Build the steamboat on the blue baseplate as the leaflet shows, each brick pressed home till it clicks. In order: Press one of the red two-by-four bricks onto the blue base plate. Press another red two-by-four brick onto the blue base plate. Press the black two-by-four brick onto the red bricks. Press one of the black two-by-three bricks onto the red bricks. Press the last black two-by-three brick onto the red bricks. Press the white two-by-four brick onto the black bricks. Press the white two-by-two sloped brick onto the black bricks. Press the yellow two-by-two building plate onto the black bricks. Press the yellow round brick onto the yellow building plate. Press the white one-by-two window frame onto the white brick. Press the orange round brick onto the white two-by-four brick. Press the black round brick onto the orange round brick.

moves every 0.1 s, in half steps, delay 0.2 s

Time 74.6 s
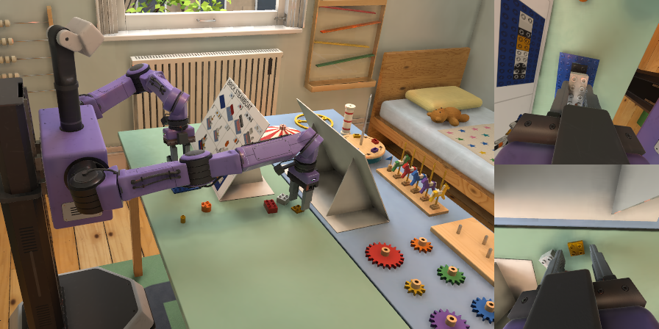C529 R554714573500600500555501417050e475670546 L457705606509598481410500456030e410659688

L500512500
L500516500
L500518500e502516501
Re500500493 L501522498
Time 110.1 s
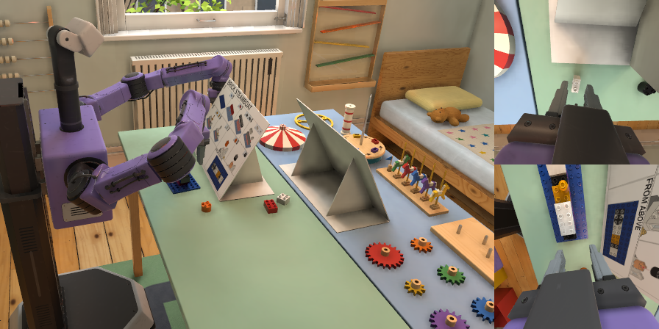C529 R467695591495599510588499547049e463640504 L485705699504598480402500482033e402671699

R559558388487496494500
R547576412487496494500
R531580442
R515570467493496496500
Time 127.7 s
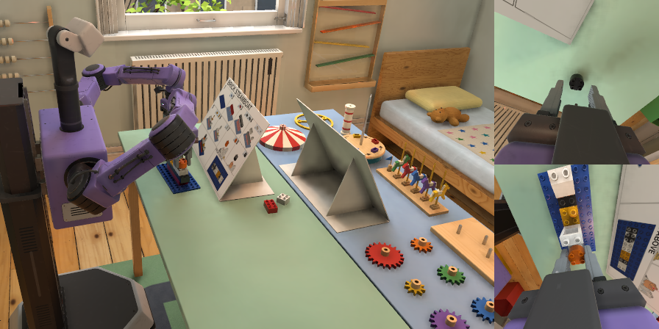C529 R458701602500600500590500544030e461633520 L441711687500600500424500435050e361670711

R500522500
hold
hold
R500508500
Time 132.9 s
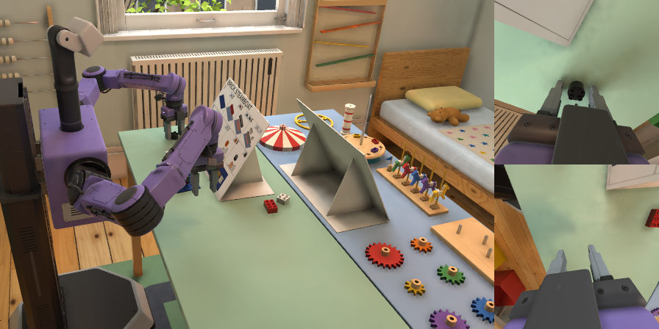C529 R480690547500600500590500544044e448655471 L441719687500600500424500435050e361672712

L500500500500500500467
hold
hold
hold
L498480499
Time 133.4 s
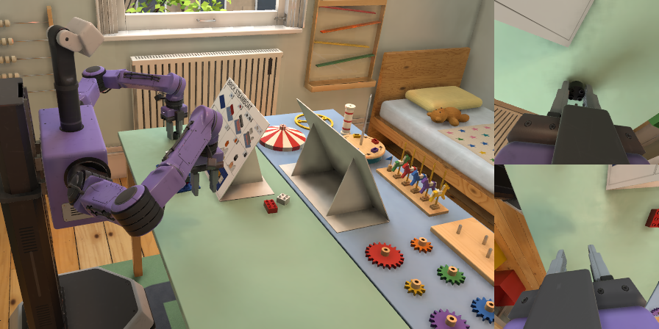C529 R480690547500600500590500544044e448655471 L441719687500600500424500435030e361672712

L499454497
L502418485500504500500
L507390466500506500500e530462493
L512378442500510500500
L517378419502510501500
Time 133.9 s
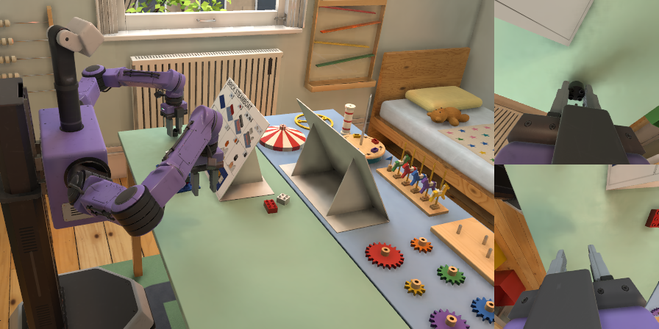C529 R480690547500600500590500544044e448655471 L441714687500600500424500435030e361671712

L521392398502512501500
L522406380500512500500
L525426368500512500500e578432461
L526444359498510499500e582438454
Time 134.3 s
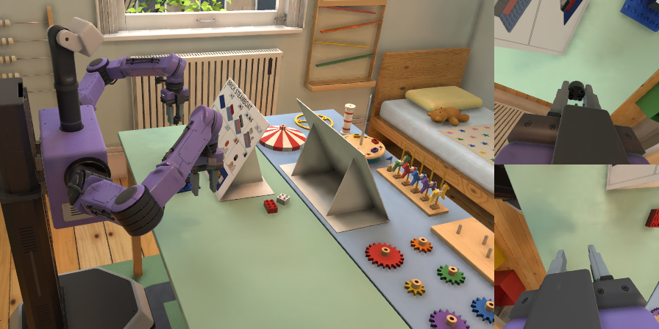C529 R480690547500600500590500544044e448655471 L443696677500600500421500439030e369662709

L527464352500510500500e588446448
L528478348498510499500e589450442
L530488345497512501500e594456435
L530496345498512499500e593462428
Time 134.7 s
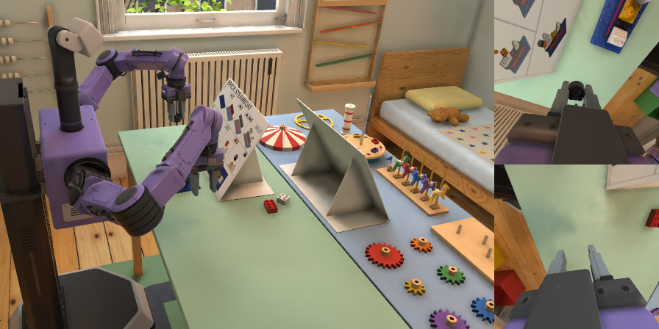C529 R480690547500600500590500544044e448655471 L447686656500600501417501444030e381652703

L530500345498512499500e594466419
L530502345498512499500e591472413
L529502346498510499500e588476406
L529502353498510499500e580480404
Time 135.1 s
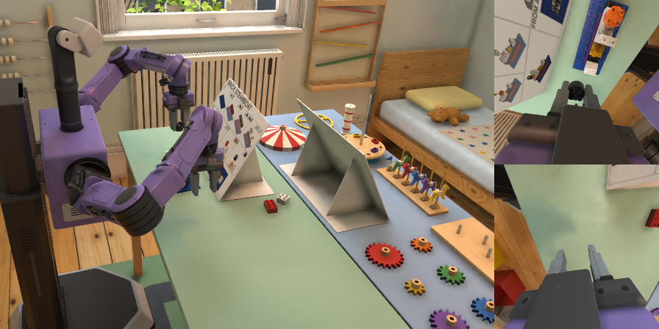C529 R480690547500600500590500544044e448655471 L452684633500600501414500449030e395645693

L524510374498510499500e568490413
L521518398e553498429
L513526433e538510458
L508532460e524514480
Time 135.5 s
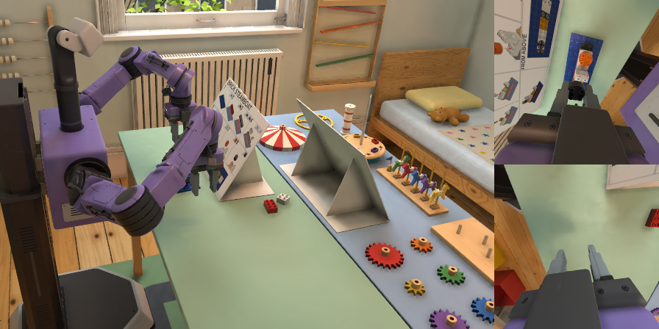C529 R480690546500600500590500544044e448655471 L456684611499600501411500454030e408641678

L503532483498502499500
L501528494
L501520498
hold
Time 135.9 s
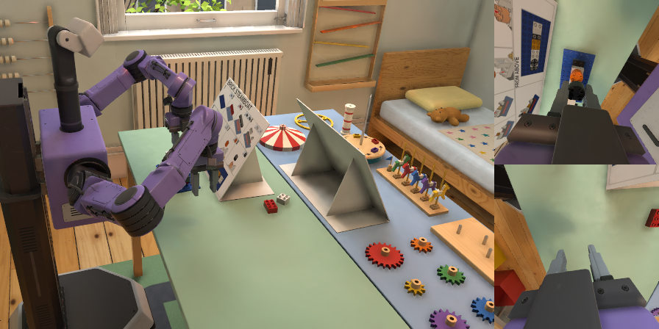C529 R480690546500600500590500544044e448655471 L458689602500600500411500455030e413642673

hold
hold
hold
hold
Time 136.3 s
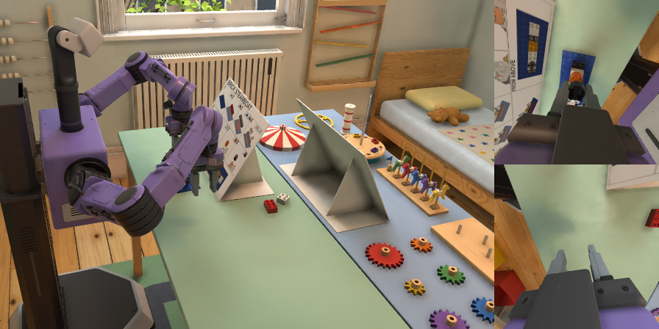C529 R480690547500600500590500544044e448655471 L458691602500600500410500456030e413643673

hold
L500510500
L502522501
L502530501
L502530501
L500524500
L499518502
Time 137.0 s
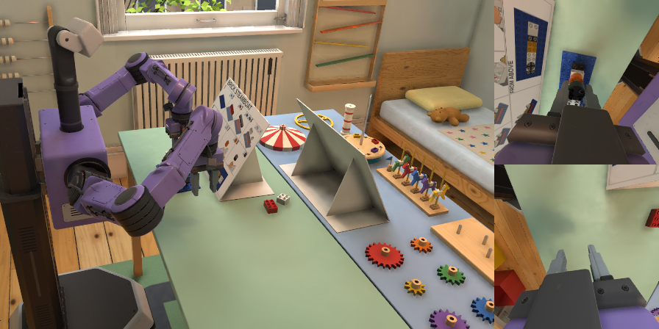C529 R480690547500600500590500544044e448655471 L458693602500600500410500456030e414644673

L499516502
L499518502
L500520500
L500520500e507516504
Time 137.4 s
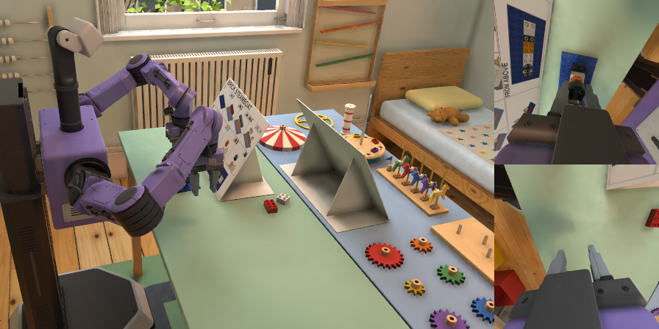C529 R480690547500600500590500544044e448655471 L458697602500600500410500456030e414646674

L500520500
hold
L500508500
L500500500
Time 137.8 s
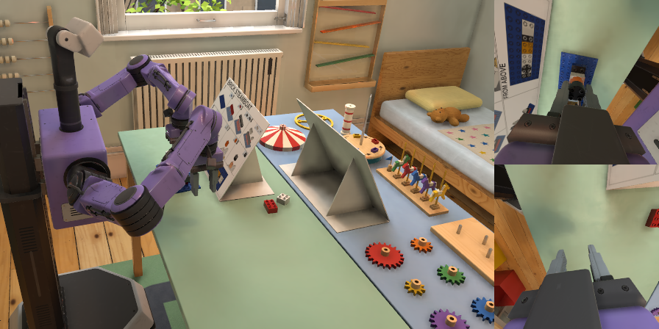C529 R480690546500600500590500544044e448655471 L458698602500600500410500456030e415647674

L500498500
hold
hold
hold
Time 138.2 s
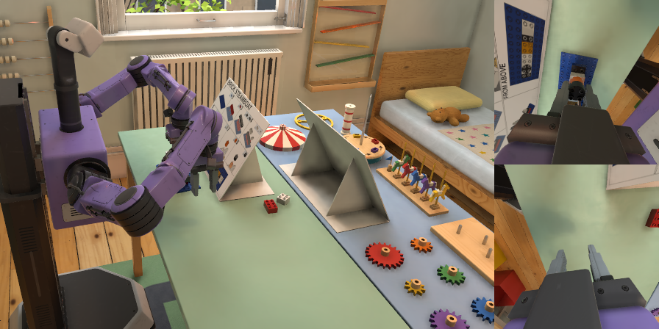C529 R480690547500600500590500544044e448655471 L458698602500600500410500456030e415647674

hold
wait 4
L500498500500500500514
hold
hold
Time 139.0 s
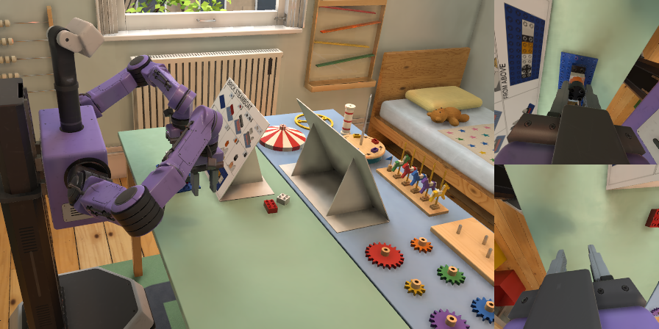C529 R480690547500600500590500544044e448655471 L458698602500600500410500456032e415647674

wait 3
L498482499
L499462502
L496428507e482466496
L492402516e472456497
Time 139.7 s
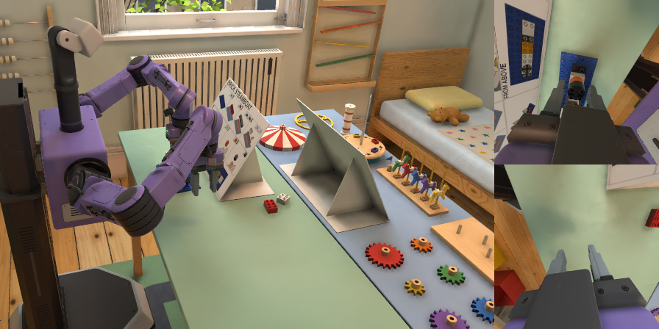C529 R480690547500600500590500544044e448655471 L458697602500600500410500456044e415647674

L486382527e461448499
L482376533e452444501
L478386540e452450506
L478404543
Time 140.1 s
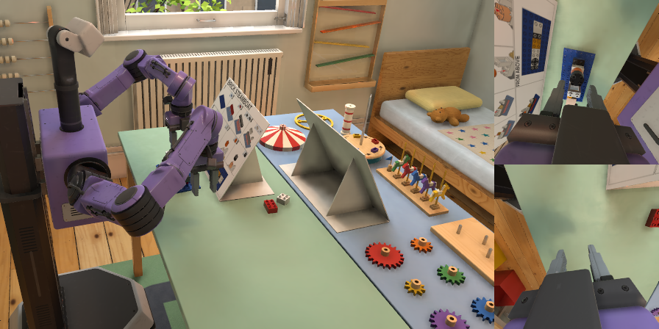C529 R480690547500600500590500544044e448655471 L457685604500600500410500456044e411641674

L479430541
L481456538
L486478527
hold
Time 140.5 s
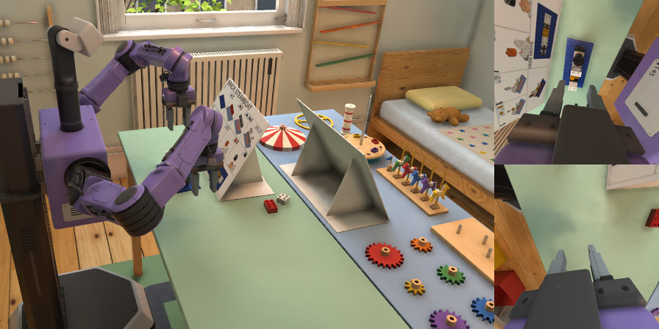C529 R480690547500600500590500544044e448655471 L454669610500600500410500456044e404634675

hold
L499498502
hold
hold
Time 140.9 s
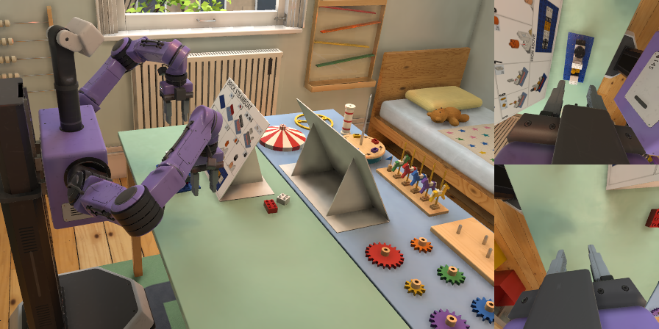C529 R480690547500600500590500544044e448655471 L452666613500600500410500456044e401633677

L500500500
hold
hold
hold
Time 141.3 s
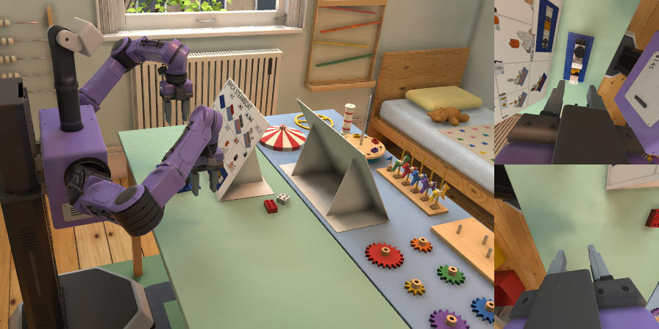C529 R480690547500600500590500544044e448655471 L452666613500600500410500456044e401633676

hold
hold
hold
hold
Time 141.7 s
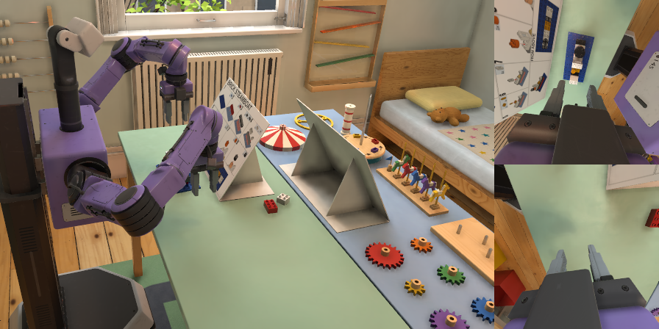C529 R480690547500600500590500544044e448655471 L452666613500600500410500456044e401633676

done
